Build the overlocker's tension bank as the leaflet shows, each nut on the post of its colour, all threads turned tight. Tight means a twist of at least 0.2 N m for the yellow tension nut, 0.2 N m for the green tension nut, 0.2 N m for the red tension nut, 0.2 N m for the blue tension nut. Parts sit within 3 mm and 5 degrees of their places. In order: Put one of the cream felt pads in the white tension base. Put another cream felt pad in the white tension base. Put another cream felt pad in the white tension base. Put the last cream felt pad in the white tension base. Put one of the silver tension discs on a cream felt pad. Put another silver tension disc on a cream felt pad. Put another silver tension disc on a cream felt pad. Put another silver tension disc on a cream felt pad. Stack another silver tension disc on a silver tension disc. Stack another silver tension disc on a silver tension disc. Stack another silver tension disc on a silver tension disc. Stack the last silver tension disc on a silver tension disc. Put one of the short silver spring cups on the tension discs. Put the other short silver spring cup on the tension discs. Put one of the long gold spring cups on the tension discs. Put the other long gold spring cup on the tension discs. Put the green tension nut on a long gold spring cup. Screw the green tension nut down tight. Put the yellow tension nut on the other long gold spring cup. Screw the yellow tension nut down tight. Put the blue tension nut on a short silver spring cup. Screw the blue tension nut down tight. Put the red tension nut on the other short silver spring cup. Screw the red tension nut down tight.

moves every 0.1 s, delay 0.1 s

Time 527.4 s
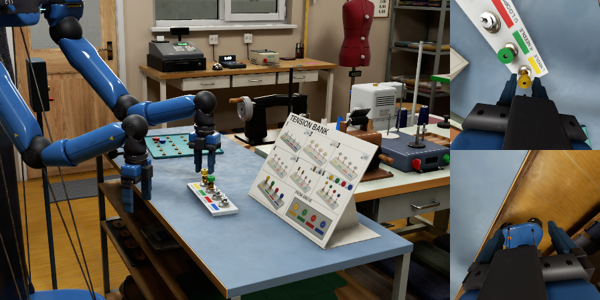C518 R438660613500600500466500406094e363625628 L484654670500600500403500526035e415609707

L500499500500446500500
L500499500500446500500
L500499500500446500500
L499500500500446500500
L499500500500446500500
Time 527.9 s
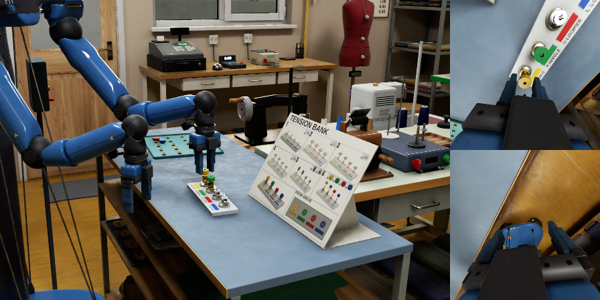C518 R438660613500600500466500406094e363625628 L485654670500600500428500431035e415609707

L500500500500445500500
L500500500500445500500
L500500500500446500500
L500499500500446500500
L500499500500446500500
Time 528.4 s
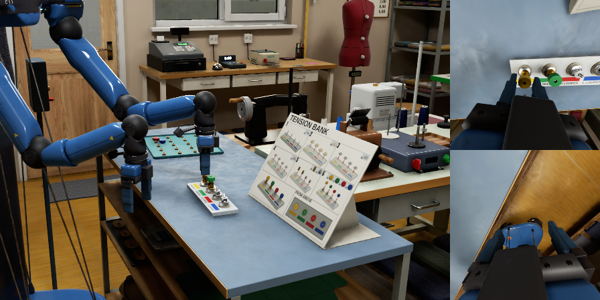C518 R438660613500600500466500406094e363625628 L484654670500600500523500403035e415609707

L499500500500446500500
L499500500500446500500
L500499500500446500500
L500499500500446500500
L500500501500446500500
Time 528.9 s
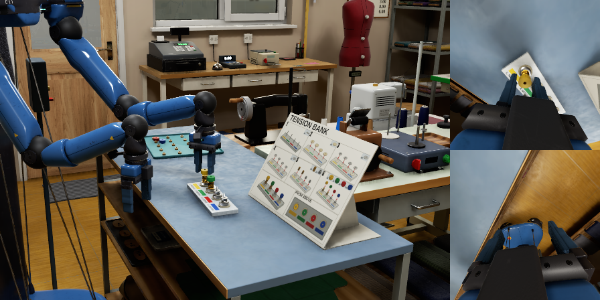C518 R438660613500600500466500406094e363625628 L484654670500600500595500470035e415609707

L500500501500449500485
L500500500500468499500
hold
L499500500500499500500
hold
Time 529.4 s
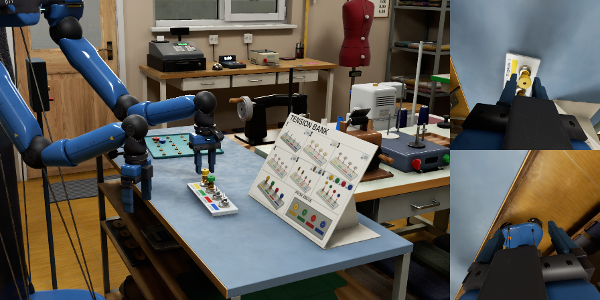C518 R438660613500600500466500406094e363625628 L485654670500600500592500538031e415609707

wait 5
L499499501
hold
hold
L499499501500523500500
L499499501500546500500
L499499501500554500500
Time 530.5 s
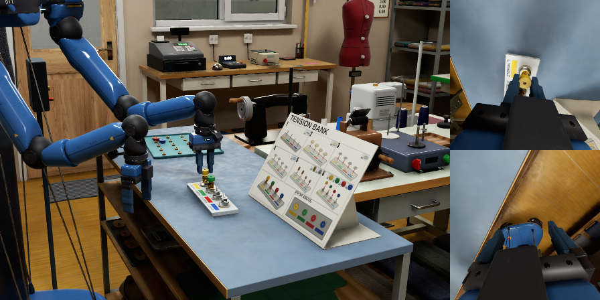C518 R438661613500600500466500406094e363625628 L485654670500600500597500525025e415609707

L499499501500554501500
L499499501500555501500
L499499501500555500500
L499499501500554500500
L499499501500555500500
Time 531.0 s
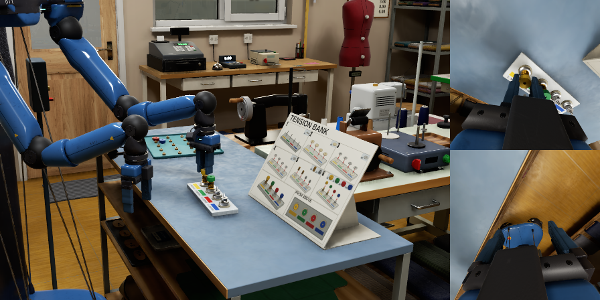C518 R438661613500600500466500406094e363625628 L484654670500600500572500430025e415609707

L499499501500555500500
L499499501500555500500
L499499501500555500500
L499499501500555500500
L499499501500554500500
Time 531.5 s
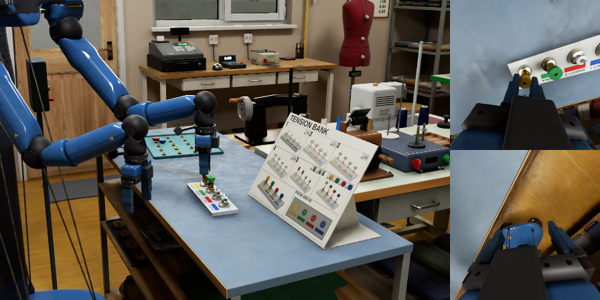C518 R438661613500600500466500406094e363625628 L484654670500600500476500403025e415609707

L499499501500555500500
L499499501500555500500
L499499501500555500500
L499499501500555500500
L499499501500555500500
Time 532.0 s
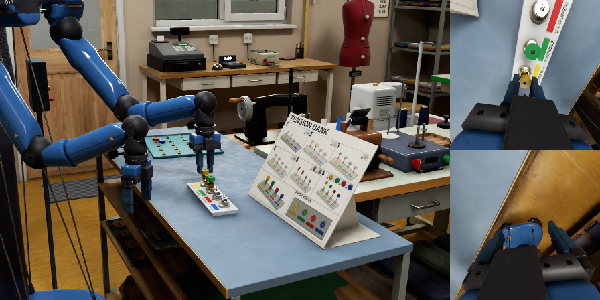C518 R438661613500600500466500406094e363625628 L484654670500600500404500471025e415609707

L499499501500555500500
L499499501500554499500
L499499501500554499500
L499499501500555500500
L499499501500555500500
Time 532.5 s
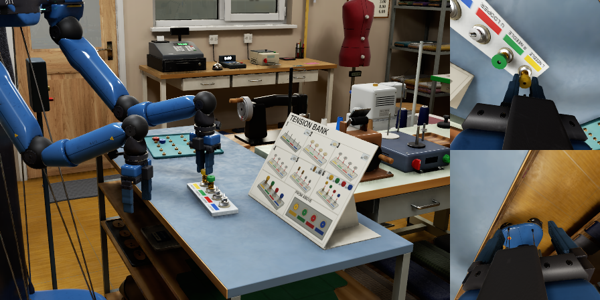C518 R438661613500600500466500406094e363625628 L485654670500600500426500567025e415609707

L499499501500555500500
L499499501500555500500
L499499501500551500510
L499499501500532500509
hold
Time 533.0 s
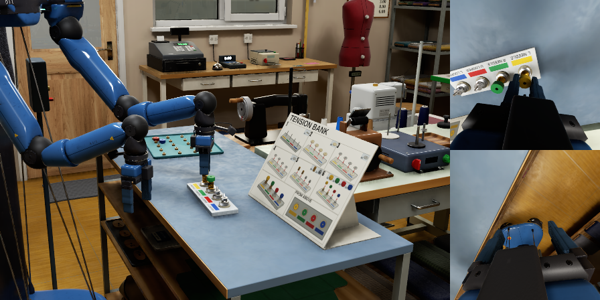C518 R438661613500600500466500406094e363625628 L485654670500600500518500598025e415609707

L499499501500502500500
hold
hold
L500500499500496500500
L500500499500476500500
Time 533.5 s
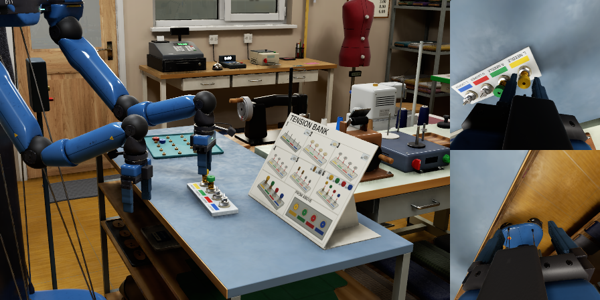C518 R438660613500600500466500406094e363625628 L484654670500600500527500596034e415609707

L500500500500455500500
L500499501500445500500
L500499500500443500500
L500500500500443500500
L499500500500443500500
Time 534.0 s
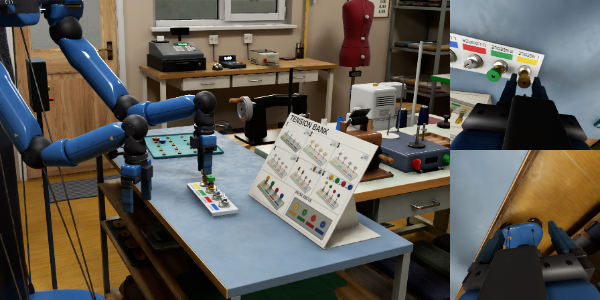C518 R438660613500600500466500406094e363625628 L484654670500600500451500587034e415609707

L499500500500443500500
L500499500500444500500
L500499500500444501500
L500500500500443501500
L500500500500443500500
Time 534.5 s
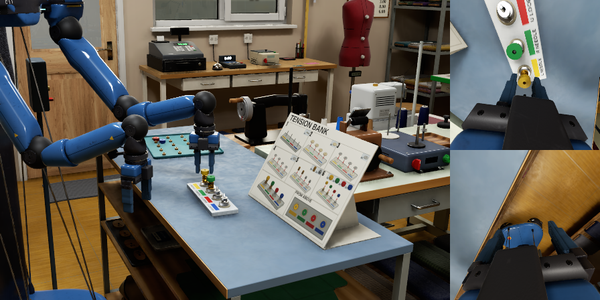C518 R438660613500600500466500406094e363625628 L484654670500600500400500498034e415609707

L500499500500443500500
L499499500500443500500
L500500500500444500500
L500500500500444500500
L500499501500443500500
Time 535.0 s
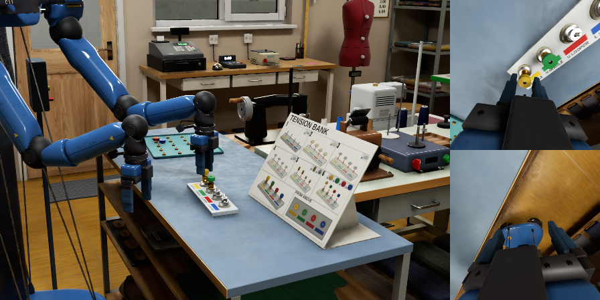C518 R438660613500600500466500406094e363625628 L484654670500600500455500411034e415609707

L500499501500443500500
L499500500500443500500
L499500500500443500500
L500500500500443500500
L500500500500443500500
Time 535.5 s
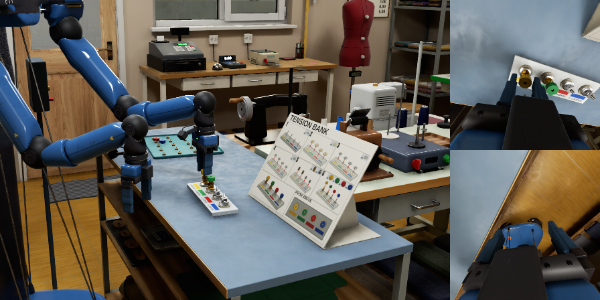C518 R438660613500600500466500406094e363625628 L484654670500600500558500418034e415609707

L500499500500443500500
L500499500500443500500
L500500500500443500500
L499500500500444500500
L499499500500448500485
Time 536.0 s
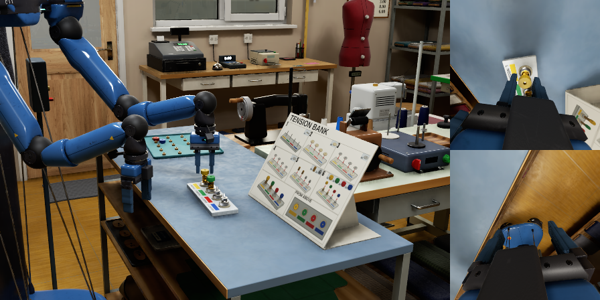C518 R438660613500600500466500406094e363625628 L484654670500600500599500513034e415609707

L500500500500467500500
L500500500
hold
L500499500500500500500
hold
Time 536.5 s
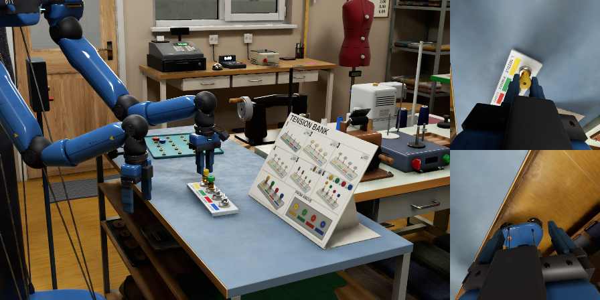C518 R438660613500600500466500406094e363625628 L484654670499600500580500560024e415609707

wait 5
L500499500500524500500
L500499500500548500500
L500499500500556500500
L500499500499557500500
L500499500499557500500
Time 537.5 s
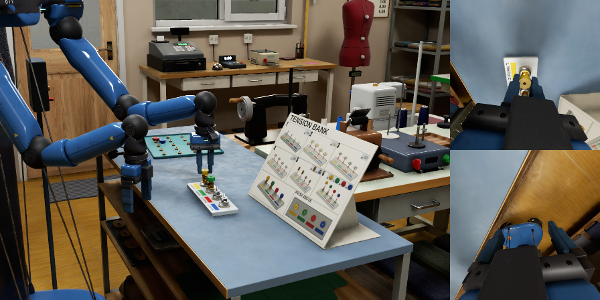C518 R438660613500600500466500406094e363625628 L484654670500600500600500507024e415609707

L499499500500557500500
L499499500500557500500
L499499500500557500500
L499499500500557500500
L499499500500557500500
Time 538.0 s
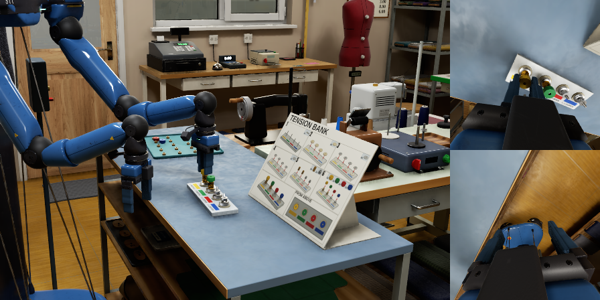C518 R438661613500600500466500406094e363625628 L485654670500600500552500415024e415609707

L499499500500557500500
L499499500500556500500
L499499500500556500500
L499499501500557500500
L499499501500557500500
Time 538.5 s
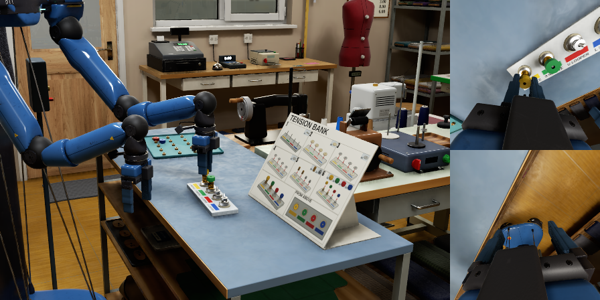C518 R438661613500600500466500406094e363625628 L485654670500600500450500413024e415609707

L499499501500557500500
L499499501500557500500
L499499501500557500500
L499499501500557500500
L500499501500557500500
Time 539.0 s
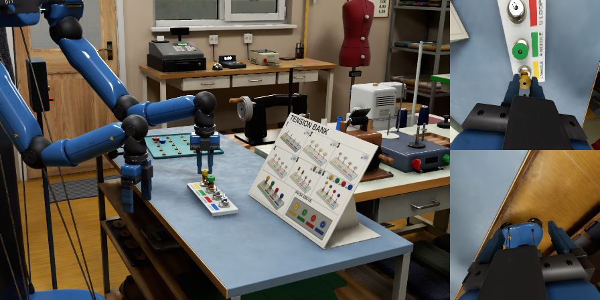C518 R438661613500600500466500406094e363625628 L484654670500600500400500504024e415609707

L500499501500557500500
L500499501500556500500
L500499501500556500500
L500499501500557500500
L500499501500557500500
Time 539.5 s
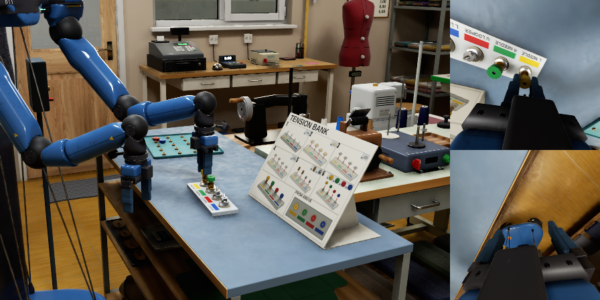C518 R438660613500600500466500406094e363625628 L484654670500600500456500590024e415609707

L500499501500553500510
L500499500500533499500
hold
L500499500500502500500
hold
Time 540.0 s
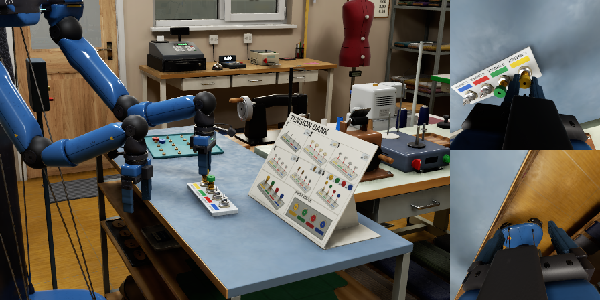C518 R438660613500600500466500406094e363625628 L484654670500600500527500596028e415609707

hold
L500500500500496500500
L500499500500476500500
L500499500500455500500
L499500500500446500500
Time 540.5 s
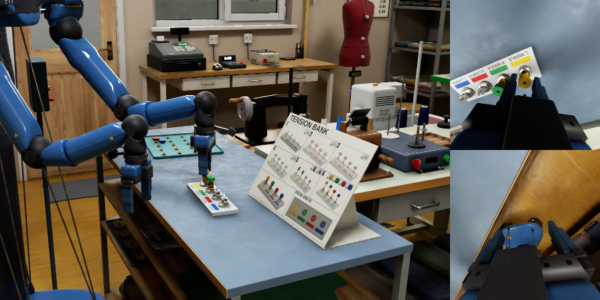C518 R438660613500600500466500406094e363625628 L485654670500600500512500599034e415609707

L499500500500445500500
L500500500500445500500
L500499500500445500500
L500499500500445500500
L500500500500444500500
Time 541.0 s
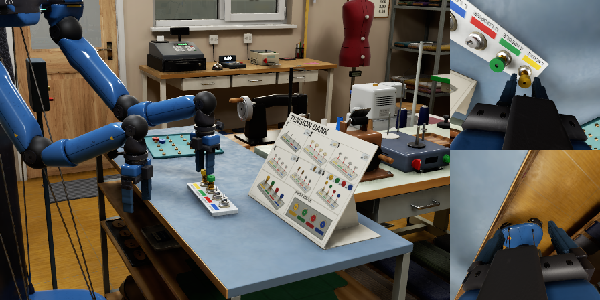C518 R438660613500600500466500406094e363625628 L484654670500600500421500561034e415609707

L500500500500444500500
L499500501500445500500
L499499501500445500500
L500499500500444501500
L500500500500444501500
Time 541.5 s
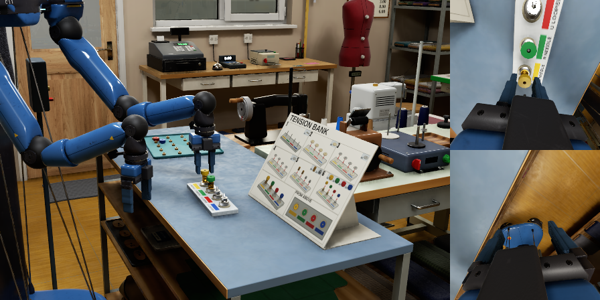C518 R438660613500600500466500406094e363625628 L484654670501600500408500461034e414609707

L500500500500445500500
L500500500500445500500
L500499500500444500500
L500499500500444500500
L499500500500445500500
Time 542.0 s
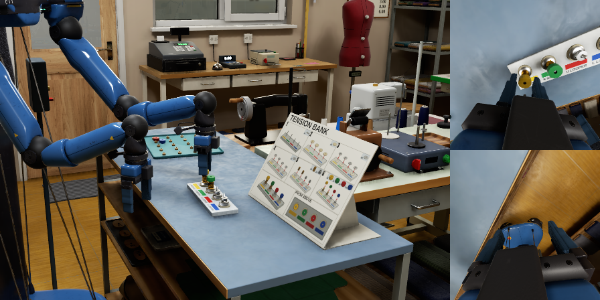C518 R438660613500600500466500406094e363625628 L485654670500600500489500401034e415609707

L499500500500445500500
L500500500500445500500
L500499500500444500500
L500499500500444500500
L500499500500444500500
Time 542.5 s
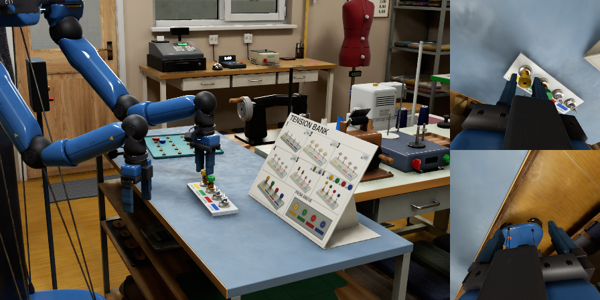C518 R438660613500600500466500406094e363625628 L484654670500600500581500441034e415609707

L500500500500445500500
L500500500500445500500
L500500500500448500485
L499499500500468500500
L499499501500489500500
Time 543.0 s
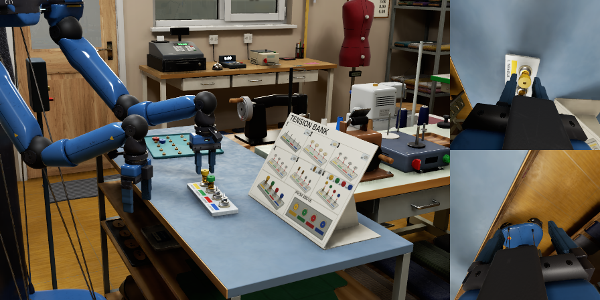C518 R438660613500600500466500406094e363625628 L485654670500600500592500540034e415609707

hold
L500500500
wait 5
L500501500
hold
hold
L500501500500524500500
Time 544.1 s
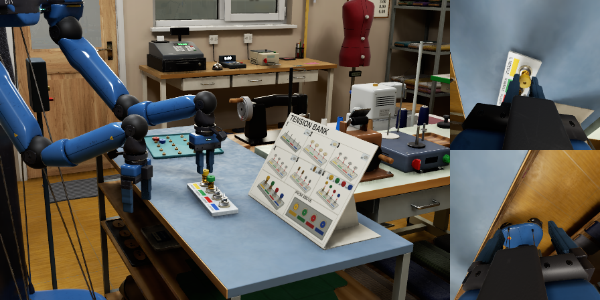C518 R438660613500600500466500406094e363625628 L484654670500600500587500549024e415609707

L500501500500547500500
L500501500500555500500
L500501500500556500500
L500501500500556500500
L500501500500556500500
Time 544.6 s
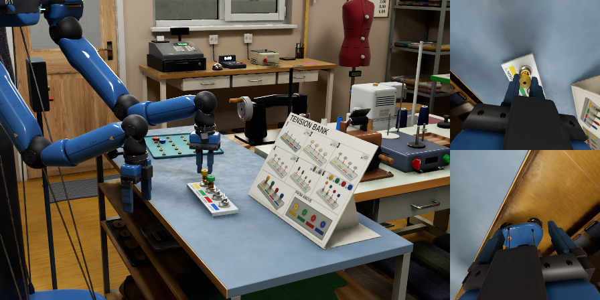C518 R438660613500600500466500406094e363625628 L484654670500600500597500475024e415609707

L500501500500556500500
L500501500500556500500
L500501500499556500500
L499501500499557500500
L499501500500557500500
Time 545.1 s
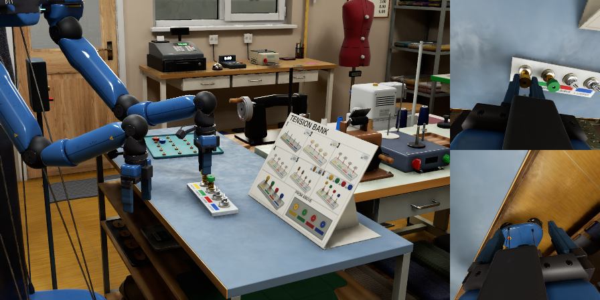C518 R438660613500600500466500406094e363625628 L485654670500600500526500403024e415609707

L499501500500556500500
L500501500500555500500
L500501500500556500500
L500501500500556500500
L500501500500555500500
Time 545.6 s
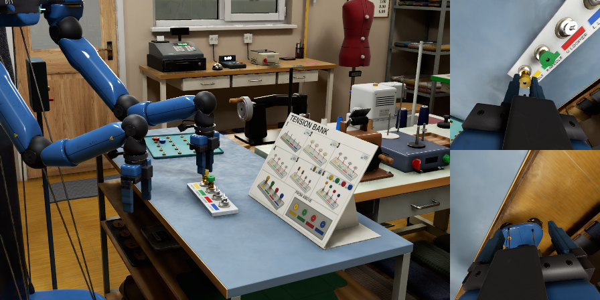C518 R438660613500600500466500406094e363625628 L485654670500600500428500431024e415609707

L500501500500555500500
L500501500500556500500
L500501501500556500500
L500501500500555500500
L500501500500555500500
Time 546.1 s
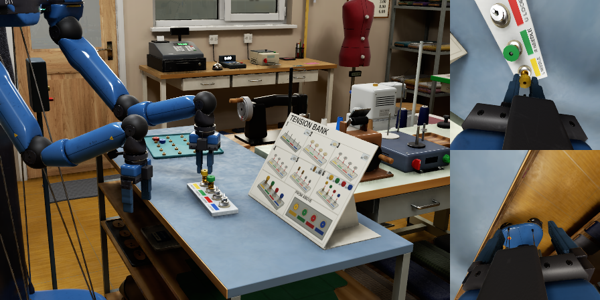C518 R438660613500600500466500406094e363625628 L484654670500600500404500529024e415609707

L500501500500556500500
L500501500500556500500
L500501500500555500500
L500501500500555500500
L500501500500552500510
